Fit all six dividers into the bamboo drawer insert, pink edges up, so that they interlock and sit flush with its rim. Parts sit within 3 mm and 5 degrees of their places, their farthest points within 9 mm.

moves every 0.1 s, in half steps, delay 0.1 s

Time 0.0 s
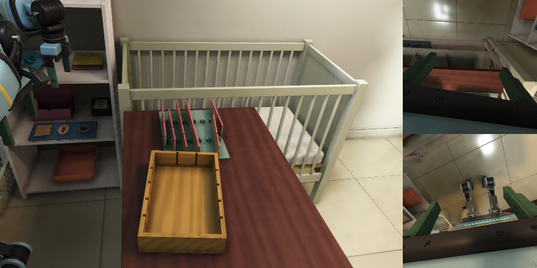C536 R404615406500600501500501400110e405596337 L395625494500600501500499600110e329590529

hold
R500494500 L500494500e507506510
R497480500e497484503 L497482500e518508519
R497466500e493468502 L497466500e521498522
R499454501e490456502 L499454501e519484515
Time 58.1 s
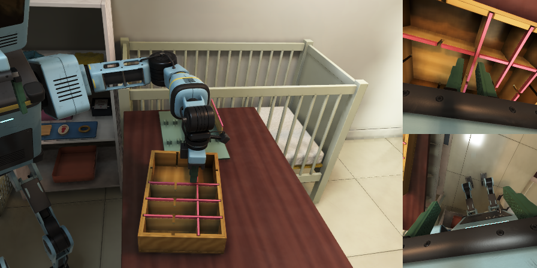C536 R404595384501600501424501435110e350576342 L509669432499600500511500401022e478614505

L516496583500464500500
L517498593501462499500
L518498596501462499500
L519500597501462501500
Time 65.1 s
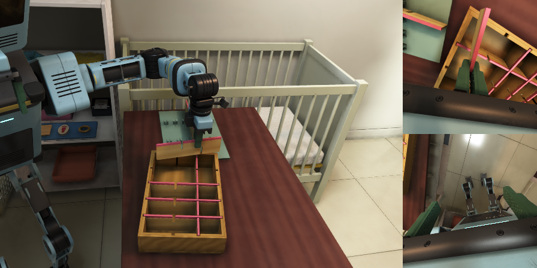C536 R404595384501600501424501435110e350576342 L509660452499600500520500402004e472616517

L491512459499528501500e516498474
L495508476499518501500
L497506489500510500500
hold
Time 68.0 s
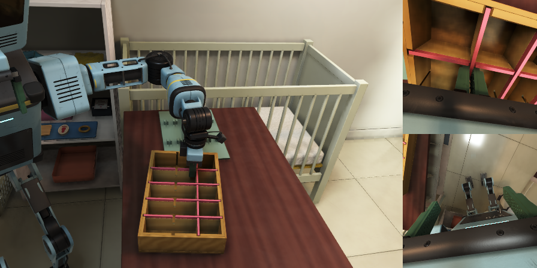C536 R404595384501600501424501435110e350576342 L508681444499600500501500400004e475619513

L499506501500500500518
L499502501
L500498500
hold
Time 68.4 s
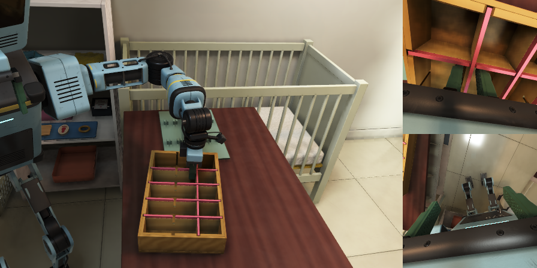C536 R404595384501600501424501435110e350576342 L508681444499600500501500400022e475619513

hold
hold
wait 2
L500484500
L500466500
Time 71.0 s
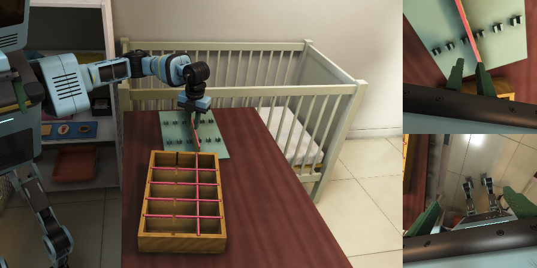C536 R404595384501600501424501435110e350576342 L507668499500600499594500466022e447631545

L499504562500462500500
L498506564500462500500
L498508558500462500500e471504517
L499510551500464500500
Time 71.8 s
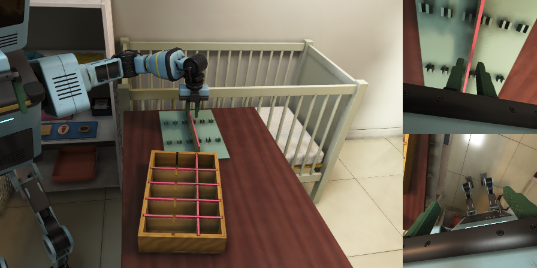C536 R404595384501600501424501435110e350576342 L507671519500600498599500515022e437635550

L500504503
hold
hold
L500512500
L500524497
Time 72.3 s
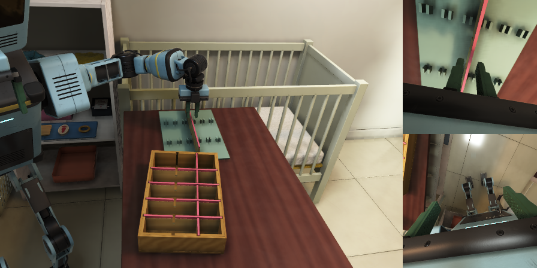C536 R404595384501600501424501435110e350576342 L507672520500600498599500517022e437635550

L500534497501500499500
L500538500
L500530500
L500518500
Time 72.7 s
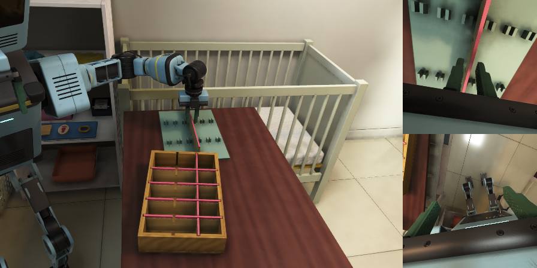C536 R404595384501600501424501435110e350576342 L507680519501600499599499517022e436636551

L500508500
hold
hold
L500500500500500500478
hold
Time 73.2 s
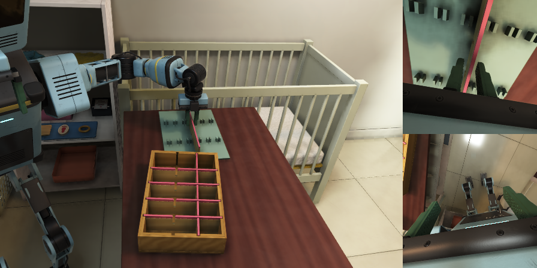C536 R404595384501600501424501435110e350576342 L507681519501600499599499517022e435636551

hold
hold
hold
hold
hold
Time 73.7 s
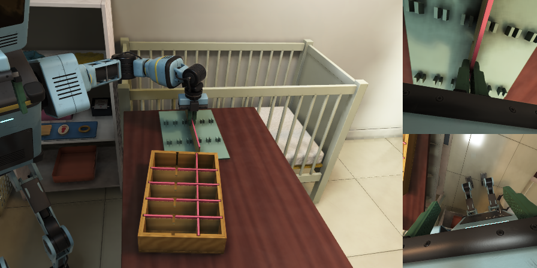C536 R404595384501600501424501435110e350576342 L507681519501600499599499517004e435636551

hold
L500486500
L500468500
L500442500
L500420500e513474498
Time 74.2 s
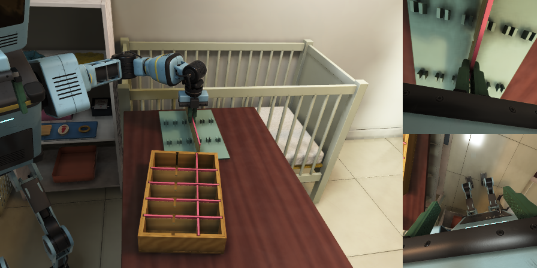C536 R404595384501600501424501435110e350576342 L507674519501600499599499517004e436636550

L500418497500504500500e515462498
L500432492500508500500e514472497
L499456486500516500500
L499476480501526501500
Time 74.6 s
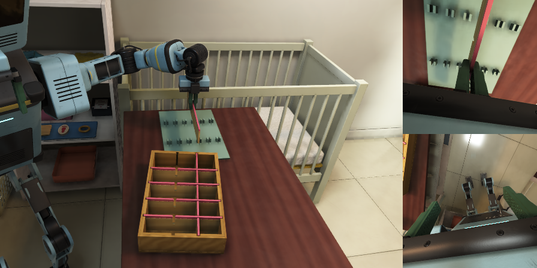C536 R404595384501600501424501435110e350576341 L506660518501600498600499510004e439630550

L498490473501532501500
L497496465500536500500
L496498461500538500500
L494500459500538500500
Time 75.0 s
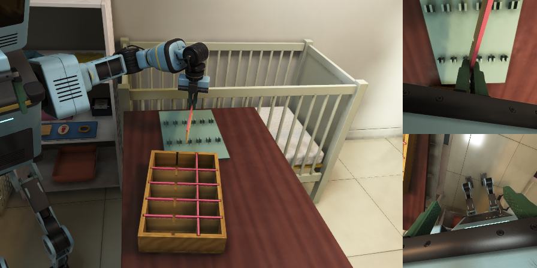C536 R404595384501600501424501435110e350576341 L506658512501600499599499487004e441629548

L496500458500538500500
L496500458499536499500
L496500458499538499500
L496500458500538500500
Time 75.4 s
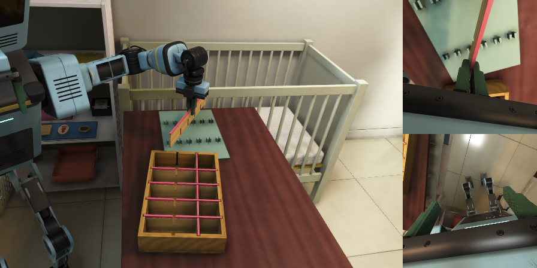C536 R404595384501600501424501435110e350576342 L505659502501600499590499456004e445629546

L496500458500538500500
L494500459500536500500
L494498459500536500500
L494498459500538500500
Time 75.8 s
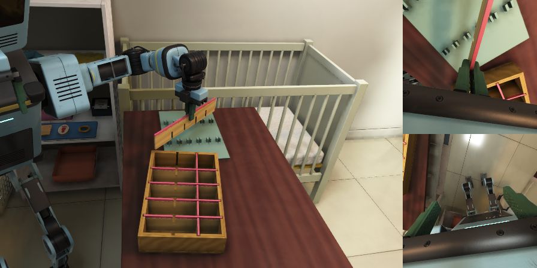C536 R404595384501600501424501435110e350576342 L503659492501600499574499433004e449628543

L496500458500538500500
L496500458500538500500
L496500458500538500500
L496500458500536500500
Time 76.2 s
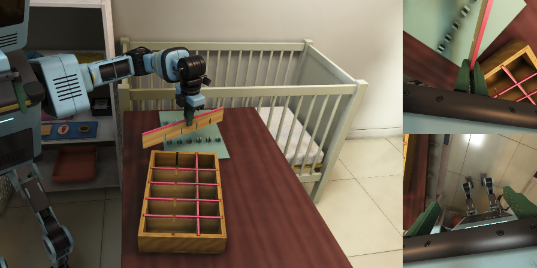C536 R404595384501600501424501435110e350576342 L503659484500600500554499416004e453627541

L496500458500536500500
L494498459500538500500
L494498459500538500500
L496500458500538500500
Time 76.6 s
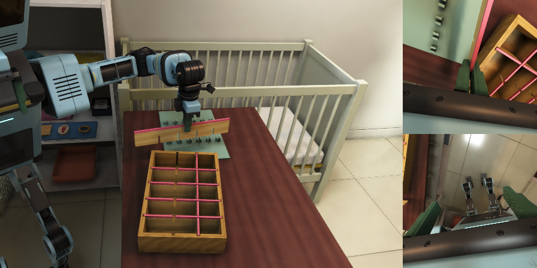C536 R404595384501600501424501435110e350576342 L501658475500600500528500404004e458625537

L497500459500538500500
L497500459500536500500
L496500458500536500500
L494500459500538500500
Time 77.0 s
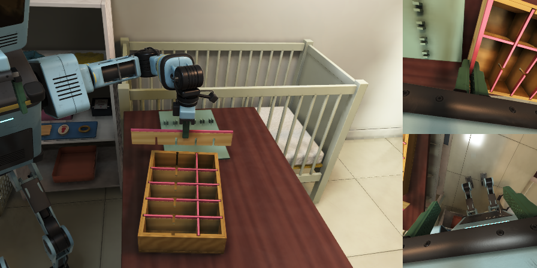C536 R404595384501600501424501435110e350576342 L501659466500600500500500400004e462623532

L494498459500538500500
L496498458500538500500
L496500458500536500500
L496500458500536500500
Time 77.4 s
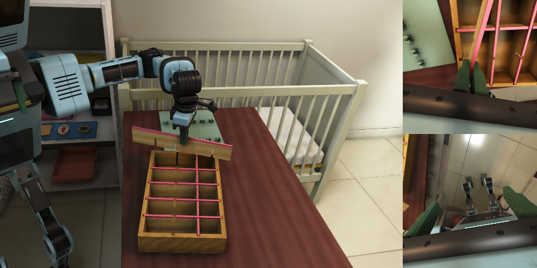C536 R404595384501600501424501435110e350576342 L499659456500600501468501405004e468620525

L496500458500538500500
L496500461500538500500
L496500461500538500500
L496498458500536500500
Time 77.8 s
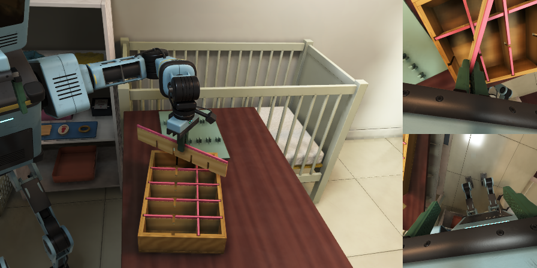C536 R404595384501600501424501435110e350576342 L498659447501600501442501418004e472617518

L496498458500536500500e520494464
L494500459501538501500e520498464
L494500459500538503500
L496498458499538501500
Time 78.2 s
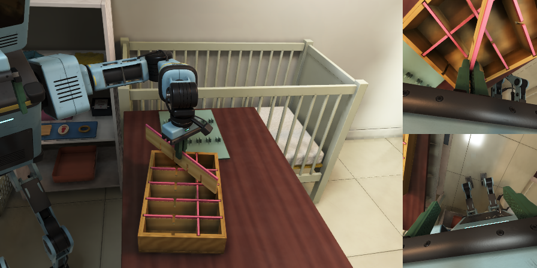C536 R404595384501600500424501435110e350576342 L497659438500600501422501438004e476616510

L496500458500536500500
L496500458500536500500
L496502461500538500500
L496504461500538500500
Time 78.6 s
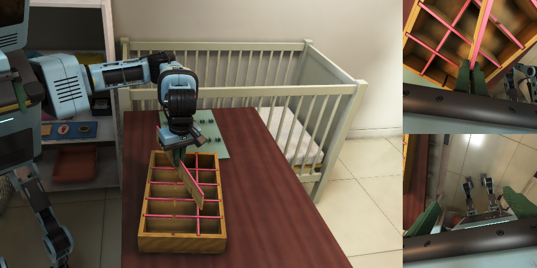C536 R404595384501600501424501435110e350576342 L496659429500600502409500459004e478614504

L496508461500538500500
L496512463500536500500
L496512472500532500500
L498512479500528500500
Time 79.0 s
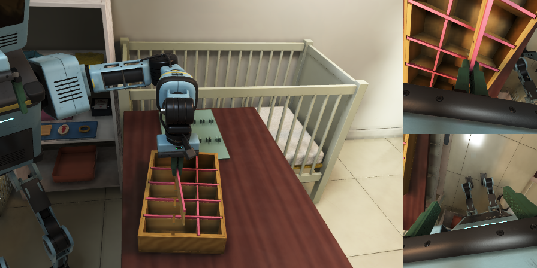C536 R404595384501600501424501435110e350576342 L495661421500600502401501489004e481613496

L500508489500520500500
L500506494500510500500
hold
hold
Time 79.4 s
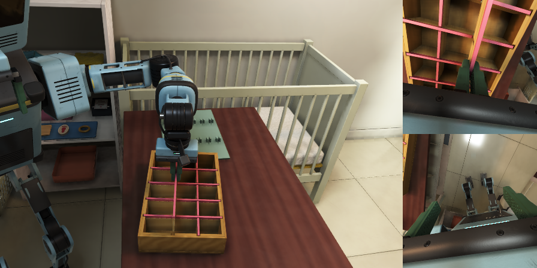C536 R404595384501600501424501435110e350576342 L495663419500600502400500499004e481613494

hold
L500504500
L500510500
L500512500
L500512500
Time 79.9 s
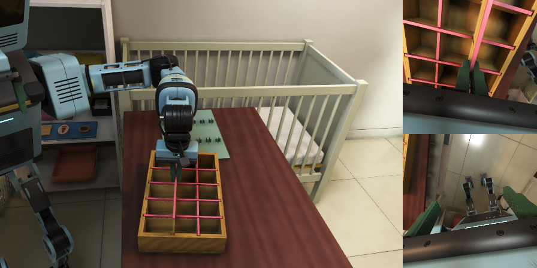C536 R404595384501600501424501435110e350576342 L495664419500600502400500498004e481613494

L499512501
L499512501
L500516500
L501520501500500500500
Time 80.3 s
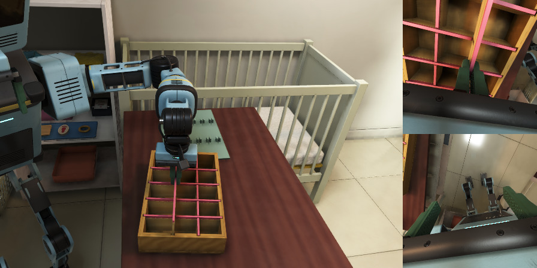C536 R404595384501600501424501435110e350576342 L495667419501600501400501499004e481614495

L500524500
L500528500
L500528500
L501524501
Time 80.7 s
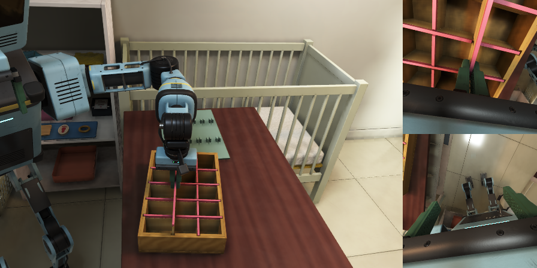C536 R404595384501600501424501435110e350576341 L495671419500600501400500499004e481615494

L501522501
L501524501
L501530501
L500536500
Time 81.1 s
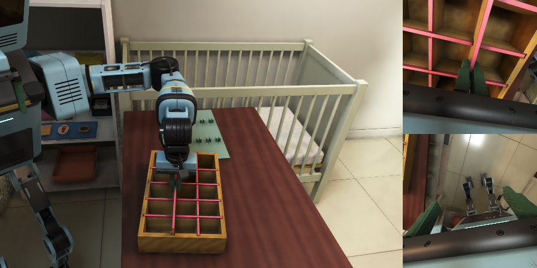C536 R404595384501600501424501435110e350576341 L495675419500600501400500499004e481616494

L500538500e503498494
L501536501e501492496
L500524500e501494496
L500512500
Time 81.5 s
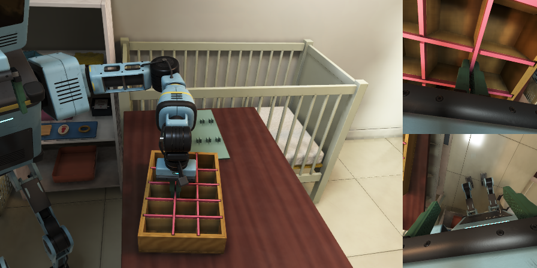C536 R404595384501600501424501435110e350576341 L495681419501600501400501499004e481615494

hold
hold
L500506500500500500518
L500502500
L500500500
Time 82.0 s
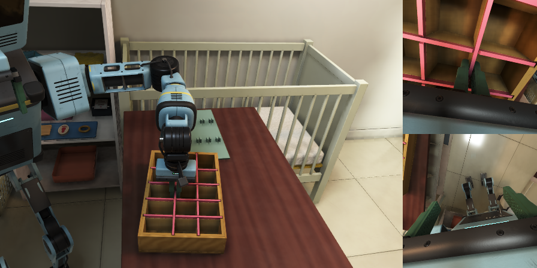C536 R404595384501600501424501435110e350576341 L495681419500600502400500499021e481615494

hold
hold
hold
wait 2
L500486500
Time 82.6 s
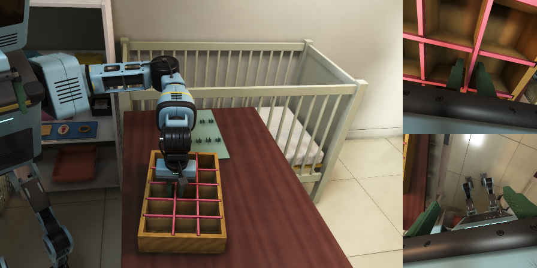C536 R404595384501600501424501435110e350576341 L495681419501600501400501499022e481615494

L500470500
L500450500
L500434500
L501422499
